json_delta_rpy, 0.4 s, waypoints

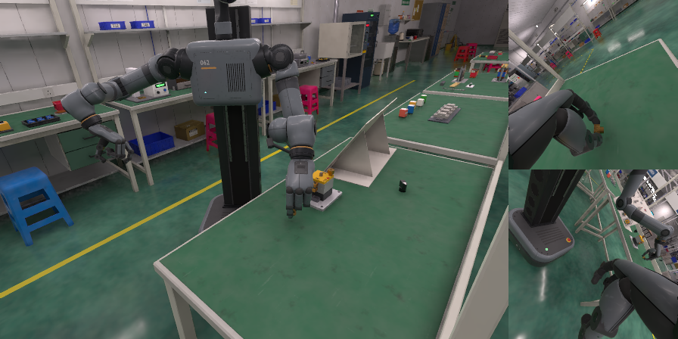R 399 -367 761, 24 -11 -96, -16 98 -15, 36, tips 17 10 114, 27 82 115, 6 44 74, -13 40 67. L 628 254 726, 5 -2 -100, -100 4 -5, 4, tips 16 -32 123, 25 -60 125, 6 -45 64, -13 -42 57. Base. Camera 1240 224 1163, -88 -10 -46, -9 100 -5

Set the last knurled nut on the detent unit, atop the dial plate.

{"right": {"position": {"x": -0.1, "y": 0.0, "z": 0.0}, "grip": 0.37, "thumb": {"thumb_x": 0.1, "thumb_y": 0.5, "thumb_z": 0.3}, "index": {"index_x": -0.2, "index_y": -0.3, "index_z": -0.3}, "middle": {"middle_x": 0.0, "middle_y": 0.0, "middle_z": 0.1}, "ring": {"ring_x": 0.0, "ring_y": 0.0, "ring_z": 0.1}}, "left": {"position": {"x": -0.7, "y": -2.4, "z": 1.1}, "rotation": {"roll": 15.8, "pitch": -6.7, "yaw": -0.4}, "grip": 0.00, "thumb": {"thumb_x": 2.5, "thumb_y": -10.7, "thumb_z": -2.9}, "index": {"index_x": -1.0, "index_y": 10.2, "index_z": -3.4}, "middle": {"middle_x": 0.0, "middle_y": 0.1, "middle_z": -0.4}, "ring": {"ring_x": 0.0, "ring_y": -1.0, "ring_z": -1.0}}}
